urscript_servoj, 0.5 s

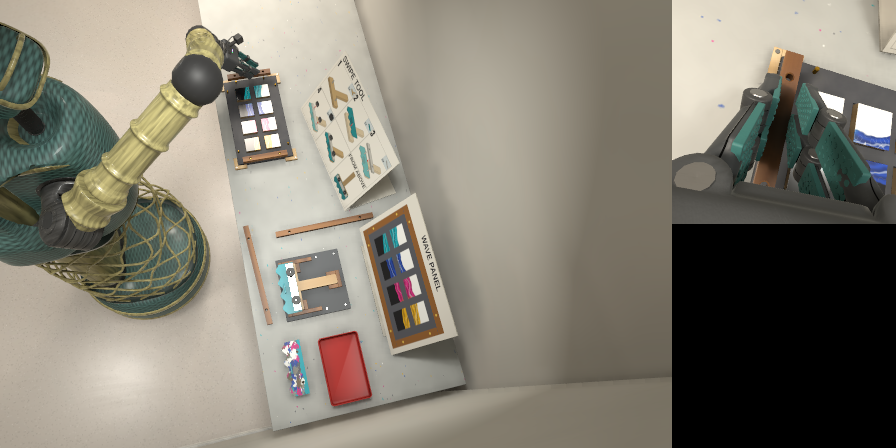R joints 127 -16 58 103 -99 -61 -57, 625 318 82, 62 -2 -78, -2 -100 1, 17. Torso joints 598. Base. Camera 552 -790 1601, 14 30 -94, 97 -24 7
servoj([2.2126, -0.2828, 1.0136, 1.7944, -1.7251, -1.0605, -1.0030])
rq_move(217)
set_torso([0.598])
set_base([0.000, 0.000, 0.0000])

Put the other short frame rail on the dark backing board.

servoj([2.1751, -0.2740, 1.0192, 1.7944, -1.7662, -1.0826, -0.9903])
rq_move(234)
set_base([0.000, 0.000, -0.0002])
